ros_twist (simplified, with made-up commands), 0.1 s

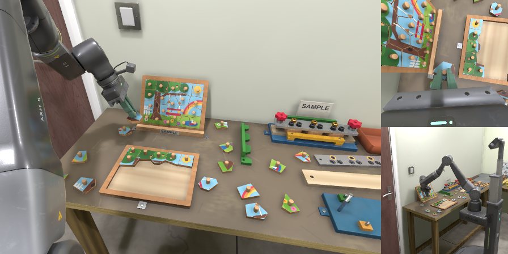R 615 109 921, 10 -39 -91, -97 -24 -1, 11. Base. Camera 27 -186 1331, 79 12 -60, 16 -99 2

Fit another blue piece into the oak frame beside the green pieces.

twist: {linear: {x: -0.105, y: -0.067, z: 0.001}, angular: {x: -0.03, y: 0.02, z: -0.72}}
gripper: {position: 0.000}
cmd_vel: {linear: {x: 0.000, y: 0.000}, angular: {z: 0.00}}
